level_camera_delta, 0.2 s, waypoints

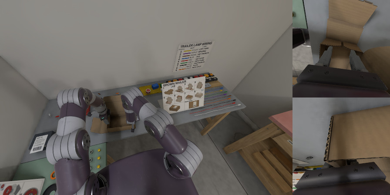R -104 826 472, -1 85 53, -98 9 -16, 29. L -314 753 419, 0 100 1, -20 -1 98, 55. Base. Camera 848, 0 76 66, 100 0 0

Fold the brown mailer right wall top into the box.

R501511502504501499500 L470495496501466499487 B500500500
